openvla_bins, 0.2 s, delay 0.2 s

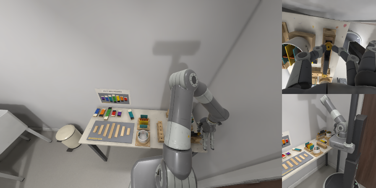R 501 327 796, 0 74 68, 1 68 -74, 16, tips 0 -20 176, 30 122 160, 0 19 178, -30 125 157. Base. Camera 923, 0 -74 -67

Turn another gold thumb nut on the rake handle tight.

127 127 127 129 192 186 28 128 128 128 128 128 128 128 128 128 128 128 128 128 128 128
